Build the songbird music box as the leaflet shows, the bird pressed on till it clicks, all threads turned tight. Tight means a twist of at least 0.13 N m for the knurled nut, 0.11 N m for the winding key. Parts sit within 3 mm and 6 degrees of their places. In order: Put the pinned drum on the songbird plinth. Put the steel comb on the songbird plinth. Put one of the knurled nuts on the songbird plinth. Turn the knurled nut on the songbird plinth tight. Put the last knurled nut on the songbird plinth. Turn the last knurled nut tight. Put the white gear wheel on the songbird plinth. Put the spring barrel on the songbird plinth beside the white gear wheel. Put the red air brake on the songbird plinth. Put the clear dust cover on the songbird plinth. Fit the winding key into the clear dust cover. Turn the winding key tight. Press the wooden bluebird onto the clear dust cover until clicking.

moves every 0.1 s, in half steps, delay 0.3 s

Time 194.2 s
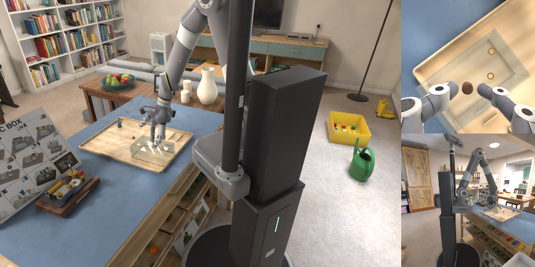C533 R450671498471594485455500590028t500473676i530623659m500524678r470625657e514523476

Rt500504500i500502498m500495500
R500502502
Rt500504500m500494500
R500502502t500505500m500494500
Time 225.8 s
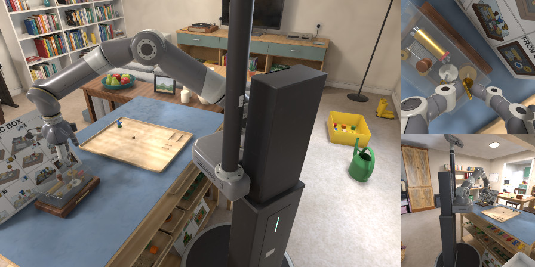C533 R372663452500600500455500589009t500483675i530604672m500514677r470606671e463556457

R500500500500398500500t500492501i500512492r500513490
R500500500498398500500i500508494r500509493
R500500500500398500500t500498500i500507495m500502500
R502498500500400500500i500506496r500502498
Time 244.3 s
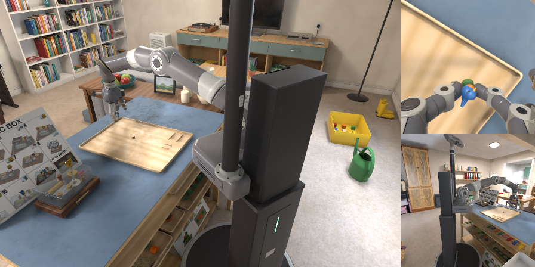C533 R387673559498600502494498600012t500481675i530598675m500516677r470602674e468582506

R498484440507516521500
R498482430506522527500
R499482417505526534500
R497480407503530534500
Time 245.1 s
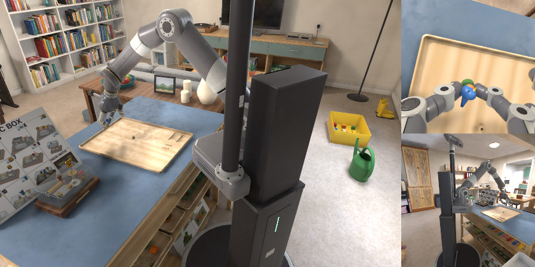C533 R385666529465592517530494595012t500481675i530597675m500516677r470602674e481545486

R490478382471542508500
R490478382471542506500
R490476382472540502500
R490478382473540494500e500494441
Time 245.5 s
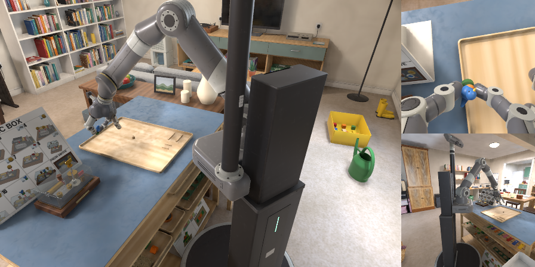C533 R383661503459590513558515580012t500481675i530597676m500516677r470602674e484537470

R486478383473542480500
R485480389477540467500
R484488397482532460500
R485494405488528457500
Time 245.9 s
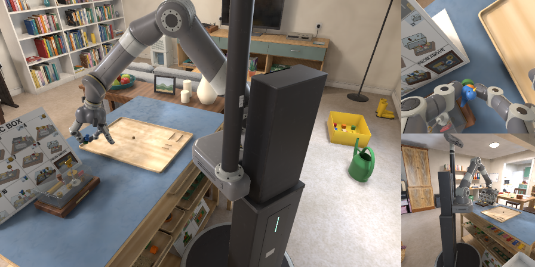C533 R381656477464593506581528552012t500481675i530597676m500516677r470602674e485534456

R488502411493528461500
R487514409498524468500
R491530433499518478500
R495542464499512490500
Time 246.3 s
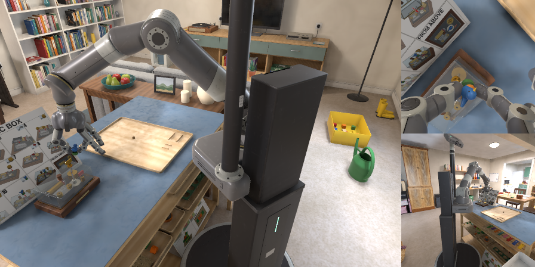C533 R379653454493600500596507527012t500481675i530597676m500516677r470601674e475542444

R499532492
R502512500
R502502500500500500500
R500500500
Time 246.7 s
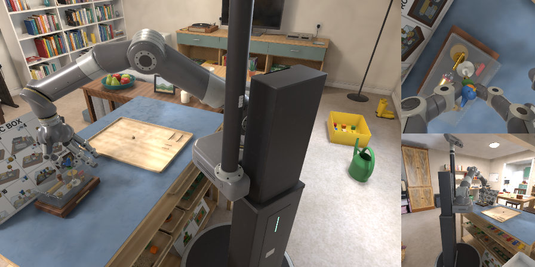C533 R377660442506600500599494514012t500481675i530597676m500516677r470601674e465554437

hold
hold
R500502500
R498506500
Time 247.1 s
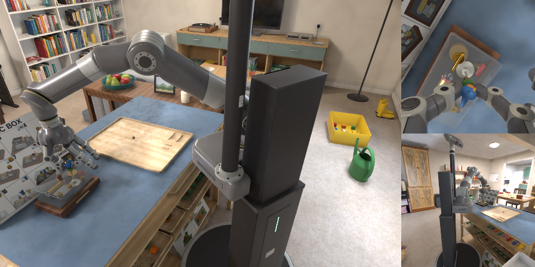C533 R377661442506600500599494514012t500481675i530597676m500516677r470601674e465555437

R498508500
R500508500
R502508500
R502510500
hold
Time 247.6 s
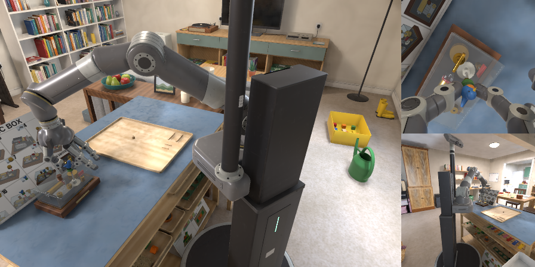C533 R377662442506600500599494514012t500481675i530597676m500516677r470601674e464556437

R500502500
hold
hold
R500502500t500515494i500499500m500478490r500507496
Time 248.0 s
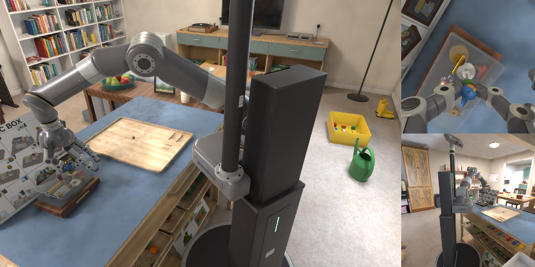C533 R377664442506600500599494514012t500481675i530597676m500516677r470601674e464556437

R500506500t500520492m500471486
R500506500t500520491i500499500m500470485
R500506502t500520491i500498500m500469485
R502508502
R502510500r500501499
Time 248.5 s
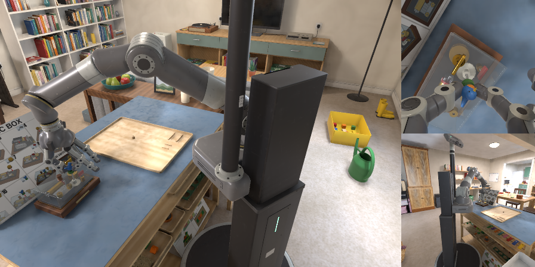C533 R377665442506600500599494514011t500482675i530596676m500516677r470605672e464557437

hold
R500508500
R500510500500500500500
hold
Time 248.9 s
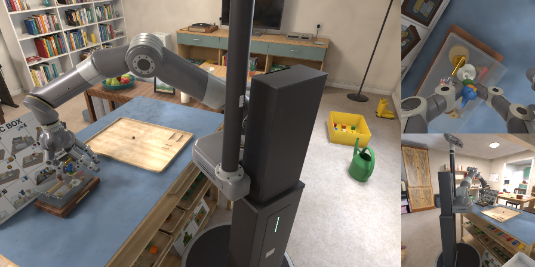C533 R377665442506600500599494514011t500482675i530594676m500516677r470606672e464557437

hold
R500500500
R500494500
R500494500
hold
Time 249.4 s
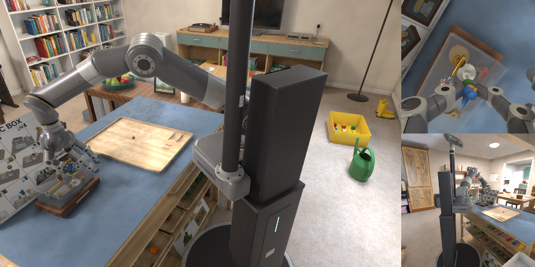C533 R377665442506600500599494514011t500482675i530594676m500516677r470603674e464557437

hold
R500496500
R500498500t500515494m500476489r500504498
Rt500505498m500491497r500502499
Rt500499500m500501500r500499500
Rt500498500m500502500r500498501
Rt500497500m500503500
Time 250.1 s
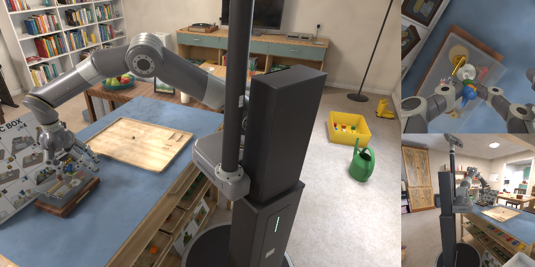C533 R377665442506600500599494514011t500482675i530594676m500517677r470604673e464557437

Rt500496500m500503500r500497502
Rt500493500i500513493m500506500r500511493
Rt500495500i500517491m500505500r500516489
Ri500522488
Rt500498500i500515490m500501500r500508494
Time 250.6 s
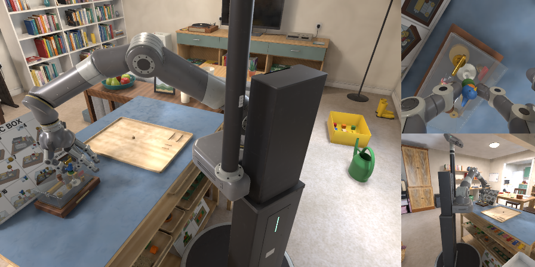C533 R377665442506600500599494514019t500479675i530594676m500520678r470602674e464557437

Ri500512491r500506495
Ri500508493r500505495
Rr500505496
Ri500504497r500505496
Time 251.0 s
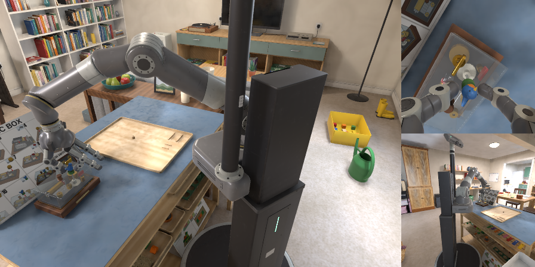C533 R377665442506600500599494514028t500474675i530616664m500525678r470617664e464557437

Rr500503497
R502496500r500505496
R502470500
R504442499500496502500
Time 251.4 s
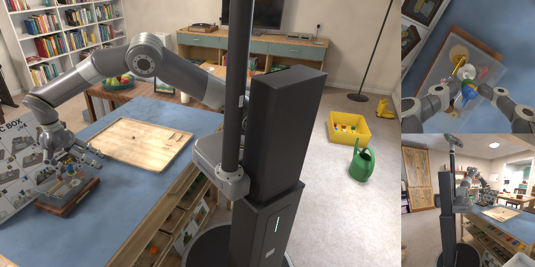C533 R377665442506600500599494514029t500473675i530624658m500525678r470620661e464557437

R522434501500478514500e552436493
R543442502500456526500e585408498
R549450503502446532500e597404513
R545458504505444534500
